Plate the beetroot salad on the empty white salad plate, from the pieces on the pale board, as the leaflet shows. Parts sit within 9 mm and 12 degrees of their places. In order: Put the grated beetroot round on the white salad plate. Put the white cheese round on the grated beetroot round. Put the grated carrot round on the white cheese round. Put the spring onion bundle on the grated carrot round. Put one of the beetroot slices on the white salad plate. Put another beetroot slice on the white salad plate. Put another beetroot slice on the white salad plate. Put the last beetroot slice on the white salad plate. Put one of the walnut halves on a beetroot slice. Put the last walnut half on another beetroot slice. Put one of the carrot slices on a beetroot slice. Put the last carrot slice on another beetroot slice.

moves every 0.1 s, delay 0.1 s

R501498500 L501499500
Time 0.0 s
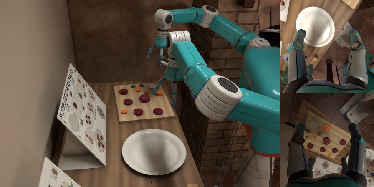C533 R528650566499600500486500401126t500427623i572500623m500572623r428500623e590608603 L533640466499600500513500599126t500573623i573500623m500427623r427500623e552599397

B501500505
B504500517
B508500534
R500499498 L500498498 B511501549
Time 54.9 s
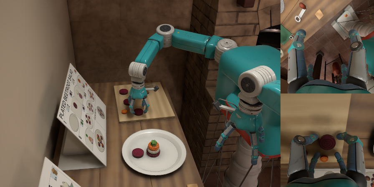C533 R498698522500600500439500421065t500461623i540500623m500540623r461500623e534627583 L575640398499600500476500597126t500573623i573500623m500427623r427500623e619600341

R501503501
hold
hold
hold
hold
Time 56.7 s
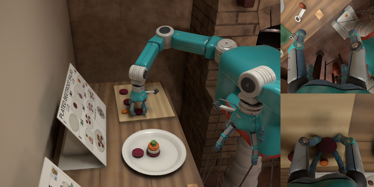C533 R498701522500600500439500421045t500471623i529500624m500530624r471500623e533629583 L575640397499600500476500597126t500573623i573500623m500427623r427500623e619600341

R501479498r505500498
R502471491
R504467482i494500499e496483489
R507470469501500500500
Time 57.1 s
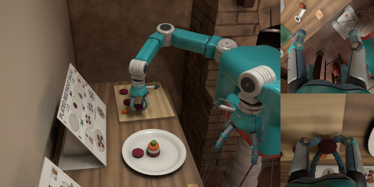C533 R499692520500600499438499421044t500472624i529500623m500529623r471500623e534625583 L575639398499600500476500597126t500573623i573500623m500427623r427500623e619600341

R509476458
R509484452
R510491449
R511495448
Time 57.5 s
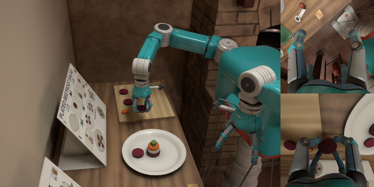C533 R503683501500600500438500421043t500472624i529500623m500529623r471500623e529621570 L575639398499600500476500597126t500573623i573500623m500427623r427500623e619600341

R511497449e491499457
R510499448e493500453
R510499448e496502453
R511498448e499503452
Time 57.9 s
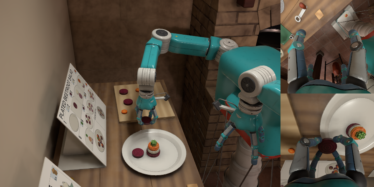C533 R507683478500600500438501421043t500473624i529500623m500529623r471500623e525621551 L575639397499600500476500597126t500573623i573500623m500427623r427500623e619600341

R511498449e502503452
R510499449e506502450
R510500448
R510508451
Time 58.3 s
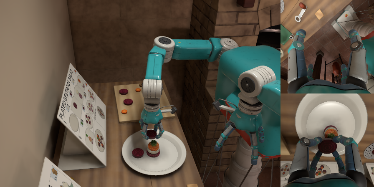C533 R512683456500600500438501421042t500473623i529500623m500528623r471500623e527622529 L575640397499600500476500597126t500573623i573500623m500427623r427500623e619600341

R509516457
R507524472
R504528486
R502522495
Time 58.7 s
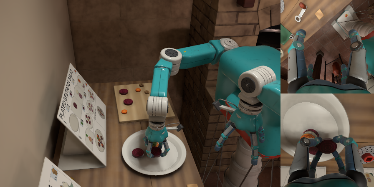C533 R516691440500600501438501421042t500473623i528500623m500528623r472500622e533628510 L575640397499600500476500597126t500573623i573500623m500427623r427500623e619600341

R501513499
R501505500
R501501500
hold
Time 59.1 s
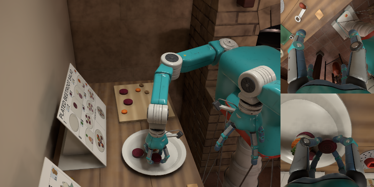C533 R516697439500600500438500421042t500473623i528500623m500528623r472500622e534633508 L575640397499600500476500597126t500573623i573500623m500427623r427500623e619600341

hold
hold
R501506500
R501512500
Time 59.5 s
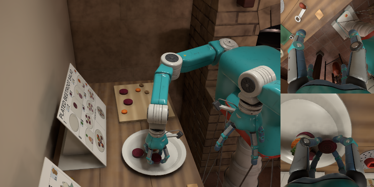C533 R516697439500600500438500421042t500473623i528500623m500528623r472500622e534633508 L575640397499600500476500597126t500573623i573500623m500427623r427500623e619600341

R501514500
R501511500
R501508500
R500504500
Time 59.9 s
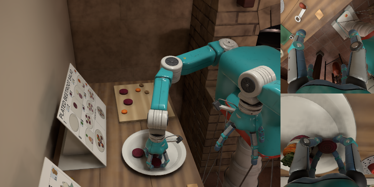C533 R516703439500600500438500421042t500473623i528500623m500528623r472500622e534636508 L575640397499600500476500597126t500573623i573500623m500427623r427500623e619600341

R500501500
hold
hold
Rt500502499i497500499m499498499r502500499
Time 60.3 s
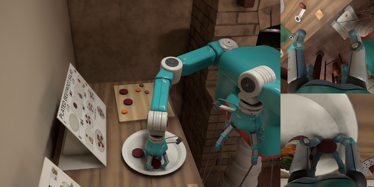C533 R516704439500600500438500421042t500473623i528500623m500528623r472500622e534637508 L575640397499600500476500597126t500573623i573500623m500427623r427500623e619600341

R501498501t500499500i500500501m500499500r501500500
Rt500498500i502500500m500502500r498500500
R501498500t500497500i503500500m500503500r497500500
R501496500t500496500i504500499m500504500r496500500
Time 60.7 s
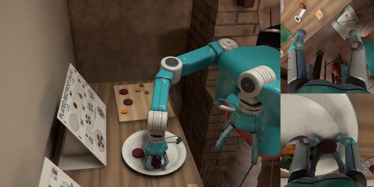C533 R516704439500600500438500421045t500471623i529500624m500529623r471500623e534637508 L575640398499600500476500597126t500573623i573500623m500427623r427500623e619600341

R501494500t500492500i508500500m500508500r492500500
R501488500t500490500i509500500m500509501r491500501e500489501
R500481500m500507500e499487501
R500472501e498484504
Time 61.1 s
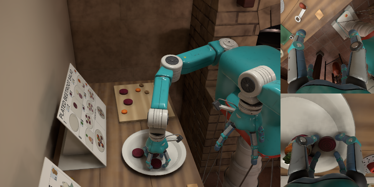C533 R516701439500600500438500421061t500462624i537500624m500537623r463500623e534635508 L575639397499600500476500597126t500573623i573500623m500427623r427500623e619600341

R499465504t500499500
R496461516
R493465530
R489477543
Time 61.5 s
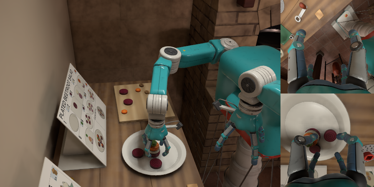C533 R515686444500600500438500421066t500460623i539500623m500540623r461500623e532627512 L575640397499600500476500597126t500573623i573500623m500427623r427500623e619600341

R487491550e487491549 Le500500500
R486498554e489493552
R486499553
R486499553
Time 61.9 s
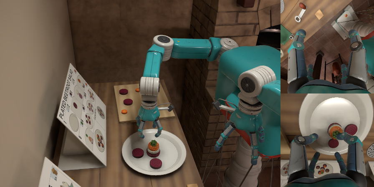C533 R508683465500600500438500421066t500460623i540500623m500540623r461500623e526622533 L575639398499600500476500597126t500573623i573500623m500427623r427500623e619600341

R486499553
R486499552
R487499552
R487499553e509496542
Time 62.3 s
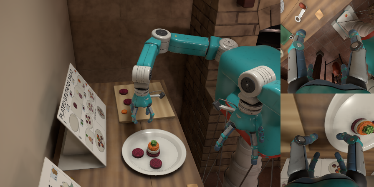C533 R501683488500600500438500421066t500460623i540500623m500540623r461500623e525622554 L575640398499600500476500597126t500573623i573500623m500427623r427500623e619600341

R486499553500501500500
R486498552
R486498553
R486500553
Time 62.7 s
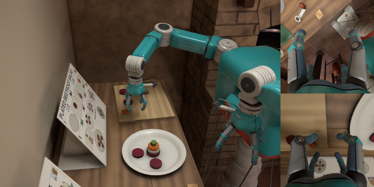C533 R494683511500600499438499422066t500460623i540500623m500540623r461500623e529621572 L575639397499600500476500597126t500573623i573500623m500427623r427500623e619600341

R486502553e515498529
R487508551
R487514548
R490522539
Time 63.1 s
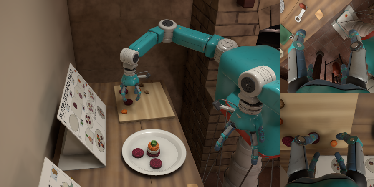C533 R488686534500600500438500422066t500460623i540500623m500540623r461500623e536621585 L575639397499600500476500597126t500573623i573500623m500427623r427500623e619600341

R493525528
R497524515
R499519507
R500513503
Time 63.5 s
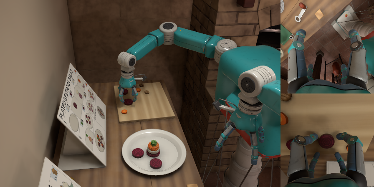C533 R485696544500600500438500422066t500460623i540500623m500540623r461500623e538626590 L575640398499600500476500597126t500573623i573500623m500427623r427500623e619600341

R500508501
hold
hold
hold
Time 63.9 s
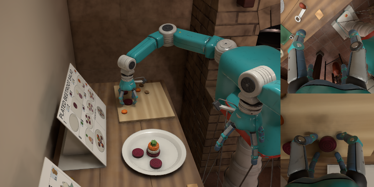C533 R484700545500600500438500422066t500460623i540500623m500540623r461500623e538628590 L575640397499600500476500597126t500573623i573500623m500427623r427500623e619600341

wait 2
R501502500t500505500i495500500m500495500r505500500
R501506500
R500506500t500506500i495500500m500495500r506500500
R500503500t500506500i494500500m500495500r506500500
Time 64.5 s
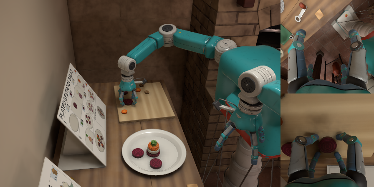C533 R484701544500600500438500422060t500464624i537500624m500537623r463500624e538629590 L575640397499600500476500597126t500573623i573500623m500427623r427500623e619600341

Rt500506500i494500500m500495500r505500500
Rt500506500m500495500r506500500
Rt500506500i494500500m500495500r506500500
Rt500506500i494500500m500495500r506500500
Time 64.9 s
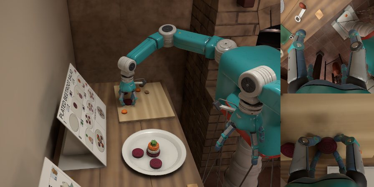C533 R484701544499600500438500422048t500471624i532500623m500532623r467500623e538629590 L575640397499600500476500597126t500573623i573500623m500427623r427500623e619600341

Rt500501500i494500500m500500499r506500500
Rt500503499i498500499m500498499r501500499
R501499500t500506498i493500498m500493498r506500498
R501495500
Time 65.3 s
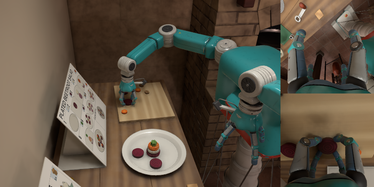C533 R484701544500600500438500422045t500472624i530500624m500531623r471500623e538629590 L575640397499600500476500597126t500573623i573500623m500427623r427500623e619600341

R502489496
R504485489
R509486478e495492493
R513488467e491493488
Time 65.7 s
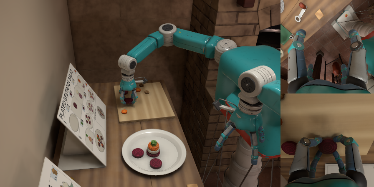C533 R486697541500600500438500422043t500473624i530500623m500530623r471500623e537628590 L575639398499600500476500597126t500573623i573500623m500427623r427500623e619600341

R516491458e489496483
R517494453e487499478
R518497451e486501475
R519498451e486502472
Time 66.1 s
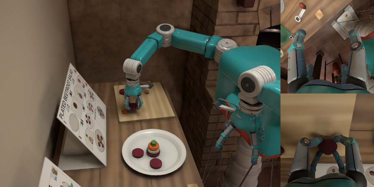C533 R493695522500600500438500422042t500474624i529500623m500530623r471500623e533626582 L575639398499600500476500597126t500573623i573500623m500427623r427500623e619600341

R519498452e487503471
R518498452e488502469
R519499451e488502464
R518499451
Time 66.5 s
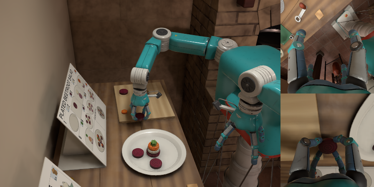C533 R501695501500600500438500422042t500474624i529500623m500529623r472500623e528627569 L575639398499600500476500597126t500573623i573500623m500427623r427500623e619600341

R518499452
R518499453
R516501459
R513502467499499500500
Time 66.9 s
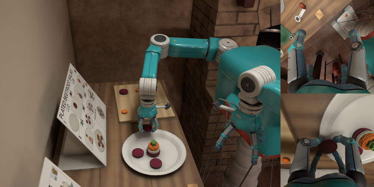C533 R509695480500600500438500422042t500474623i529500623m500529623r472500623e524628552 L575639397499600500476500597126t500573623i573500623m500427623r427500623e619600341

R508503478
R505503488
R503501495
hold
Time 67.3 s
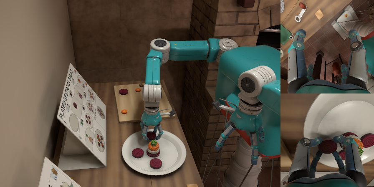C533 R512697472500600499438500421041t500474623i529500623m500529623r472500623e524630543 L575640397499600500476500597126t500573623i573500623m500427623r427500623e619600341

R501499500
hold
hold
hold
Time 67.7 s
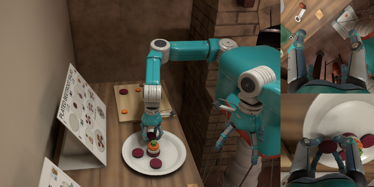C533 R512697472500600499438499421041t500474623i529500623m500529623r472500623e524631542 L575640397499600500476500597126t500573623i573500623m500427623r427500623e619600341

R500506501501500500500
R500513502
R501514501e500505498
R501511500
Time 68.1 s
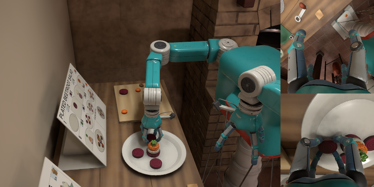C533 R512701472500600500438500421041t500474623i528500623m500529623r472500623e524632542 L575640397499600500476500597126t500573623i573500623m500427623r427500623e619600341

R501507500
R500504501
hold
R501500500
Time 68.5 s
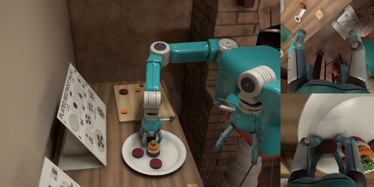C533 R512704472500600500438500421041t500474623i528500623m500529623r472500623e524634541 L575640398499600500476500597126t500573623i573500623m500427623r427500623e619600341

hold
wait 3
R501498500t500502499i497500499m500498499r502500499
Rt500499500i499500500m500499500r501500500
Rt500498500i502500500m500502500r498500500
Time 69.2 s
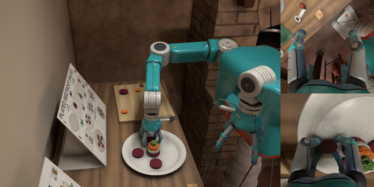C533 R512704472500600500438500421042t500474623i528500623m500529623r472500623e524634541 L575640397499600500476500597126t500573623i573500623m500427623r427500623e619600341

R500498500t500497500i503500500m500503500r497500500
R500496500t500496500i504500500m500504500r496500500
R501493500t500491500i508500500m500508500r492500500
R501488501t500489500i509500500m500509500r491500500
R499483503m500506500
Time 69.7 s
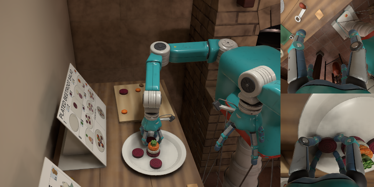C533 R512703472500600500438500421052t500468624i533500623m500534623r468500623e524633541 L575640397499600500476500597126t500573623i573500623m500427623r427500623e619600341

R496476511
R494472520r498500500
R490475532
R487481542
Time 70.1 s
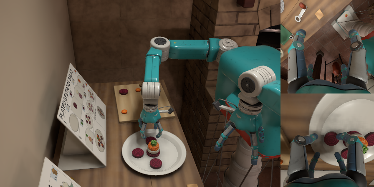C533 R511694477500600500438500421066t500460623i539500623m500539623r461500623e524628547 L575640397499600500476500597126t500573623i573500623m500427623r427500623e619600341

R485488547e507489541
R485493548
R485496548
R485499547
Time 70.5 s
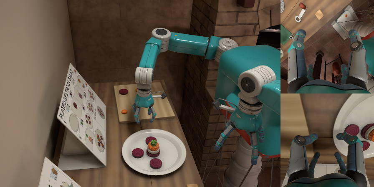C533 R504688496500600500438500421066t500460623i540500623m500539623r461500623e527624564 L575639398499600500476500597126t500573623i573500623m500427623r427500623e619600341

R485499548
R485498548
R485498547
R484499547e514496524
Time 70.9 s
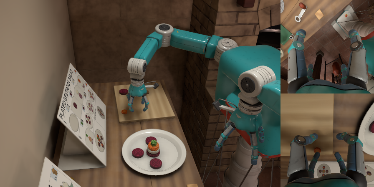C533 R496688517500600500438500421066t500460623i540500623m500539623r461500623e532624579 L575640397499600500476500597126t500573623i573500623m500427623r427500623e619600341

R484499547
R484498548
R485499548
R485499548
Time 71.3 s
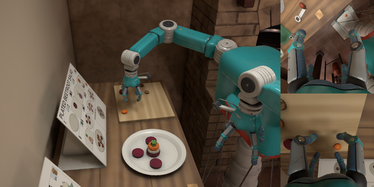C533 R489688537500600500438500421066t500460623i540500623m500539623r461500623e538623589 L575639397499600500476500597126t500573623i573500623m500427623r427500623e619600341

R484499548
R485499547
R487500542e506499507
R490501534
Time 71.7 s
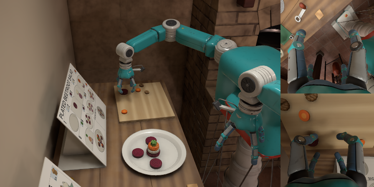C533 R481688558500600500438500421066t500460623i540500623m500539623r461500623e542624596 L575640397499600500476500597126t500573623i573500623m500427623r427500623e619600341

R493501523
R496502513
R498501506
hold
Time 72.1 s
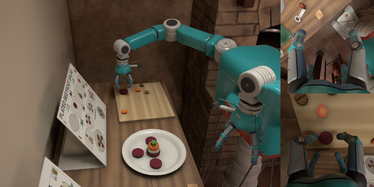C533 R478690569500600500438500421066t500460623i540500623m500539623r461500623e543624597 L575640398499600500476500597126t500573623i573500623m500427623r427500623e619600341

hold
hold
hold
R500506501
R500514501
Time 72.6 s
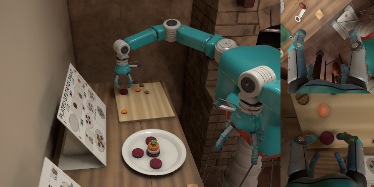C533 R477690569500600500438500421066t500460623i540500623m500539623r461500623e543624597 L575640397499600500476500597126t500573623i573500623m500427623r427500623e619600341

R501517501
R500516500
R501512500
R501507500
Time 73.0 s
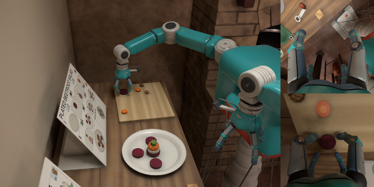C533 R477698570500600500438500421066t500460623i540500623m500539623r461500623e543627596 L575640398499600500476500597126t500573623i573500623m500427623r427500623e619600341

R501503501
hold
hold
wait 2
R501502500t500505500i495500500m500495500r505500500
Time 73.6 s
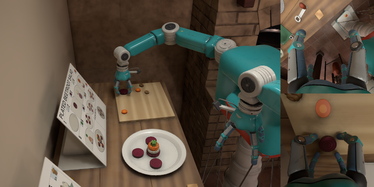C533 R477699570500600500438500421066t500460623i540500623m500539623r461500623e542629596 L575640397499600500476500597126t500573623i573500623m500427623r427500623e619600341

R501505500
R501505500t500506500i495500500m500495500r505500500
R500503500t500506500i494500500m500495500r505500500
Rt500506500i494500500m500495500r505500500
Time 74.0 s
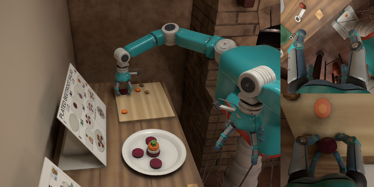C533 R477701570500600500438500421056t500466624i535500623m500535623r465500623e542629596 L575640398499600500476500597126t500573623i573500623m500427623r427500623e619600341

R501501500t500506500m500495500r505500500
Rt500506500i494500500m500495500r505500500
Rt500506500i494500500m500495500r505500500
Rt500501499i494500500m500501500r505500500
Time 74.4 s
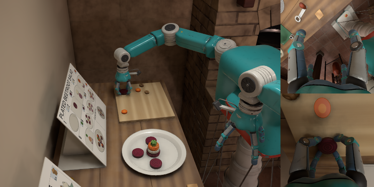C533 R477701570500600500438500421046t500472624i531500624m500531623r471500623e542630596 L575640397499600500476500597126t500573623i573500623m500427623r427500623e619600341

Rt500504498i496500498m500496499r503500499
R501498501t500506498i494500498m500493498r505500498
R501495500
R501487499t500505499
R502479497
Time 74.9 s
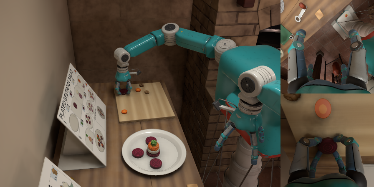C533 R477701570500600500438500421044t500473623i530500623m500531623r471500623e542629596 L575640398499600500476500597126t500573623i573500623m500427623r427500623e619600341

R506474489
R510472478e502485500
R515476466e501484498
R520483457
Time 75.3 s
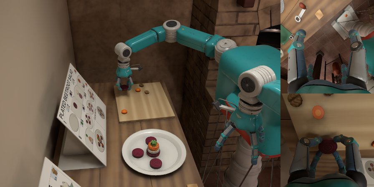C533 R480691565500600500438500421043t500473623i530500623m500530623r471500623e543624597 L575640398499600500476500597126t500573623i573500623m500427623r427500623e619600341

R522490454
R522495453
R522497453
R522498451
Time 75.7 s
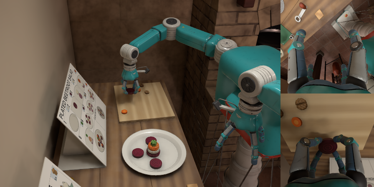C533 R489687546500600500438500421043t500473623i530500623m500529623r472500623e541621594 L575639398499600500476500597126t500573623i573500623m500427623r427500623e619600341

R522499452e487499482
R522499453e485498477
R522498453
R522499452
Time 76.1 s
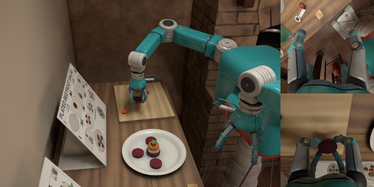C533 R499687525500600500438500421042t500474623i529500623m500529623r472500623e536621586 L575640398499600500476500597126t500573623i573500623m500427623r427500623e619600341

R521499453
R522499453
R522498453
R522498453e488499461
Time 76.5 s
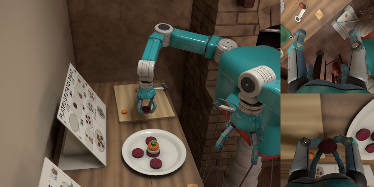C533 R508687504500600500438500421042t500474623i529500623m500529623r472500623e529623572 L575639398499600500476500597126t500573623i573500623m500427623r427500623e619600341

R522499452
R523499452
R522498453
R521499453
